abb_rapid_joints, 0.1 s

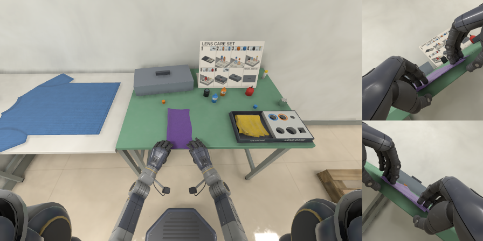R joints 25 -20 -24 80 131 -38 -146, 445 -46 837, 74 34 -58, 52 25 82, 23, tips 15 28 124, 21 66 126, 4 66 126, -12 63 122, -28 91 109. L joints 12 -19 -15 81 -43 36 32, 445 59 838, 74 -35 -58, -52 24 -82, 20, tips 15 -30 124, 21 -65 125, 4 -65 125, -13 -64 122, -28 -65 109. Torso joints 644. Base. Head 0 52. Camera 107 0 1499, 62 0 -78, 0 -100 0
T_ROB_R: MoveAbsJ [24.6,-20.5,-23.7,80.0,131.1,-37.6,-146.3], vmax, fine, tool0;
T_ROB_R: g_MoveTo 22.8;
T_ROB_R: Set_thumb [14.9,28.1,124.4];
T_ROB_R: Set_index [20.8,65.9,125.6];
T_ROB_R: Set_middle [3.6,65.9,126.0];
T_ROB_R: Set_ring [-12.5,63.3,121.5];
T_ROB_R: Set_little [-27.8,90.5,108.8];
T_ROB_L: MoveAbsJ [12.3,-19.2,-14.7,80.6,-42.9,36.0,32.5], vmax, fine, tool0;
T_ROB_L: g_MoveTo 19.6;
T_ROB_L: Set_thumb [15.4,-30.3,123.9];
T_ROB_L: Set_index [21.4,-64.9,125.4];
T_ROB_L: Set_middle [3.8,-64.8,125.2];
T_ROB_L: Set_ring [-12.9,-63.7,121.8];
T_ROB_L: Set_little [-28.0,-65.4,109.3];
Set_torso [643.8];
Set_base [0.0,0.0,0.0];
Set_head [0.0,51.6];

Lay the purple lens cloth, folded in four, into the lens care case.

T_ROB_R: MoveAbsJ [24.4,-20.8,-23.5,80.5,130.8,-37.3,-145.9], vmax, fine, tool0;
T_ROB_R: g_MoveTo 13.7;
T_ROB_R: Set_thumb [14.9,32.1,124.4];
T_ROB_R: Set_index [20.8,59.9,125.6];
T_ROB_R: Set_middle [3.6,60.1,125.0];
T_ROB_R: Set_ring [-12.5,60.5,121.5];
T_ROB_R: Set_little [-27.7,90.7,108.9];
T_ROB_L: MoveAbsJ [12.1,-19.6,-14.7,81.2,-42.9,35.7,32.6], vmax, fine, tool0;
T_ROB_L: g_MoveTo 13.6;
T_ROB_L: Set_thumb [15.4,-32.5,124.7];
T_ROB_L: Set_index [21.4,-59.9,125.4];
T_ROB_L: Set_middle [3.8,-60.8,125.2];
T_ROB_L: Set_ring [-12.9,-60.5,121.8];
T_ROB_L: Set_little [-28.0,-63.2,109.3];
Set_base [0.0,-0.1,0.0];
Set_head [0.1,51.5];
